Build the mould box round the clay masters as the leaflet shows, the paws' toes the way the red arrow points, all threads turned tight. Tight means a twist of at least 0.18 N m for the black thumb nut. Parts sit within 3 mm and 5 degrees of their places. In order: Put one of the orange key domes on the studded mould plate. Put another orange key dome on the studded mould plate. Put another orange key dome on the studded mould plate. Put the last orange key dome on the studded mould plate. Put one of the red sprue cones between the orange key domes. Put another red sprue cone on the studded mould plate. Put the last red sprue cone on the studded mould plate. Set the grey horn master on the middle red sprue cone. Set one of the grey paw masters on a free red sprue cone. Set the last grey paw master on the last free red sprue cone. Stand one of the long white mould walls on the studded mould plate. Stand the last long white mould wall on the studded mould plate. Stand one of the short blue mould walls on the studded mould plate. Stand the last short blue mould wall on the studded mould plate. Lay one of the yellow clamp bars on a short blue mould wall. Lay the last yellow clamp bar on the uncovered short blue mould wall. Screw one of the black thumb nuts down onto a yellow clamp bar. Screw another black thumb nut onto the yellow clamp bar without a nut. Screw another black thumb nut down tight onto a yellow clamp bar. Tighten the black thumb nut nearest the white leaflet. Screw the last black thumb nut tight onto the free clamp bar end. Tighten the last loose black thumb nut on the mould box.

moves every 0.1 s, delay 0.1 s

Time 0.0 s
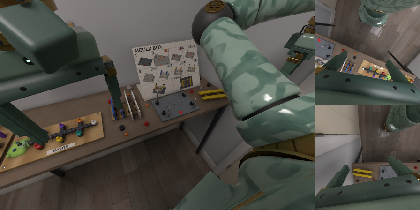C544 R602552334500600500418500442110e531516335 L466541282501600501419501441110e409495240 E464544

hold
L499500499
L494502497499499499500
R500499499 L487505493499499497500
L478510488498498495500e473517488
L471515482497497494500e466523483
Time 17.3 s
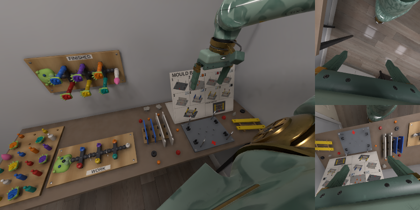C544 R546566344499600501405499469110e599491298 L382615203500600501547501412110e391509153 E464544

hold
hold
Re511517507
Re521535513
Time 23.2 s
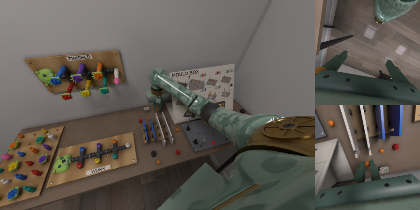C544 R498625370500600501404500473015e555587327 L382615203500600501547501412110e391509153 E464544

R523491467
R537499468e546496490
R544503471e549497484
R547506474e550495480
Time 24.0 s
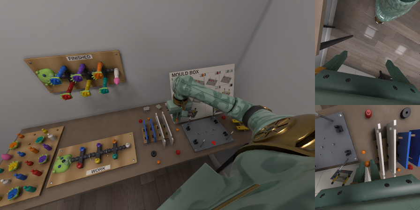C544 R527623346500600500404500473015e591582315 L382615203500600501547501412110e391509153 E464544

R551516492e534494463
R550519498500501499500e525504461
R547521504e515511464
R538519509e506512474
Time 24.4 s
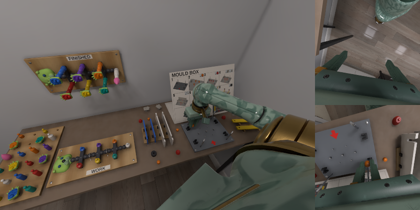C544 R548629343499600500404499473015e606580299 L382615203500600501547501412110e391509153 E464544

R527516511e500510484
R515509507
hold
R501501500
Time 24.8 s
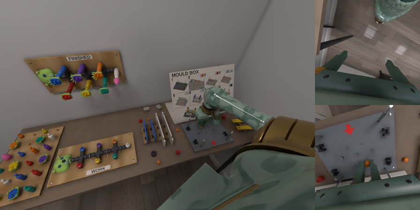C544 R560636346500600500404500473015e607584291 L382615203500600501547501412110e391509153 E464544

hold
R500501500
R500505501
R500509501501500499500
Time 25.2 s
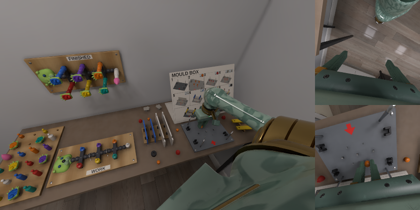C544 R560636346500600500404500473015e607584291 L382615203500600501547501412110e391509153 E464544

R500510501
R500510501
R500509500
R500507500
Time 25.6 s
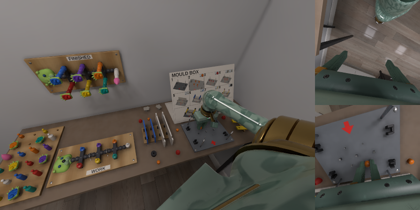C544 R560641347501600500404501473015e605587290 L382615203500600501547501412110e391509153 E464544

R500504500
hold
hold
R500500500
hold
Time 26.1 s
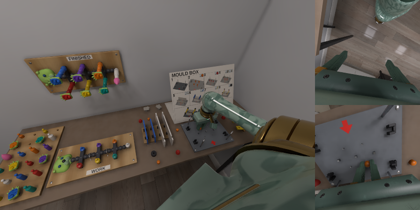C544 R560642347501600500404501473015e605588290 L382615203500600501547501412110e391509153 E464544

hold
hold
R500500500500500500510
R500500500500500500507
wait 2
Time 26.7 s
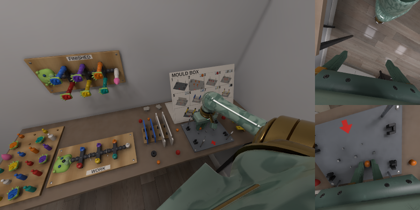C544 R560642347501600500404501473022e605587290 L382615203500600501547501412110e391509153 E464544

R500499500
R499492499
R498482498
R489474494
R476471488500500501500
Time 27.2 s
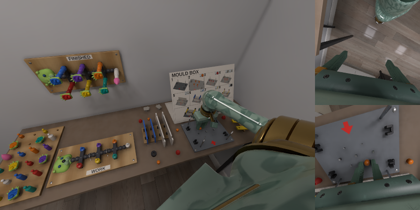C544 R559637346501600501404501474022e607583293 L382615203500600501547501412110e391509153 E464544

R465473482e500482522
R458477478e494484528
R455481476e488487532
R454483474499501501514e481494532
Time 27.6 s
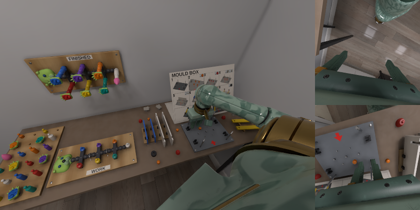C544 R546627340501600501404501473022e607577301 L382615203500600501547501412110e391509153 E464544

R454485473499503501500e473504529
R454488472499505501500e466512527
R454492470499506501500e461517524
R454497468499507501500e457518521
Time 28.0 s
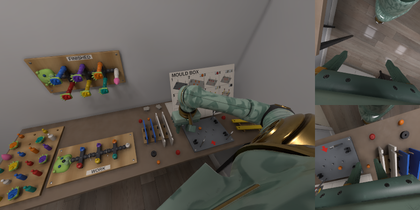C544 R526621328501600501403501478036e596578314 L382615203499600501547501412110e391509153 E464544

R458505466499508500500e457521514
R463514465499509500500e460525505
R470524465500508501500e468529493
R476531467500507501500e476532482
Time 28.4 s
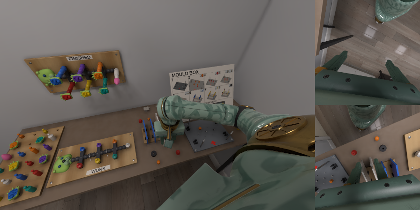C544 R507625312501600500400501491036e574590319 L382615203500600501547501412110e391509153 E464544

R484531472499506501500
R490526479500504501500
R495516488500502501500
hold
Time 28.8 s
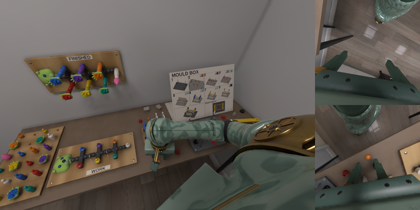C544 R500637302500600500400500498036e570599312 L382615203500600501547501412110e391509153 E464544

hold
R500500500500500500500
R500500500
hold
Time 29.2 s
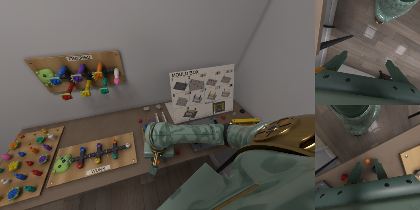C544 R500638301500600500400500499036e570600311 L382615203500600501547501412110e391509153 E464544

R501505501
R501512503
R501515502
R501514501e503508488
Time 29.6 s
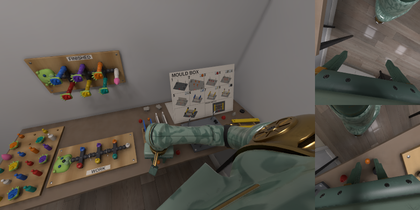C544 R500642302500600500400500499036e571601308 L382615203500600501547501412110e391509153 E464544

R500509500
hold
hold
R500499500500500500474
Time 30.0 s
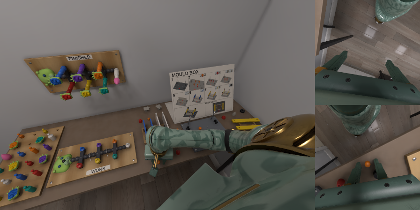C544 R500645302500600500400500499036e571603306 L382615203500600501547501412110e391509153 E464544

hold
R501500500
hold
hold
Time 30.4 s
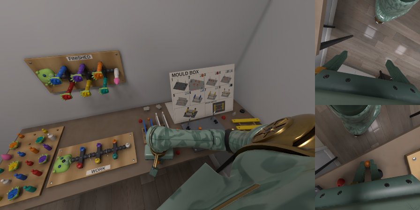C544 R500645302500600500400500499015e571603306 L382615203500600501547501412110e391509153 E464544

R500500500500500500495
R500500500500500500504
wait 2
R501487501500498500500
R503474503500496500500
R509466510500492500500
R517464519500489500500
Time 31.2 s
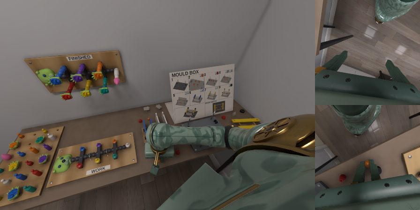C544 R501639303500600500400500496015e571600310 L382615203500600501547501412110e391509153 E464544

R526469528500487500500e525472516
R531478534500485500500e533475504
R534486537500484500500e536478496
R535491538500483500500e535479492
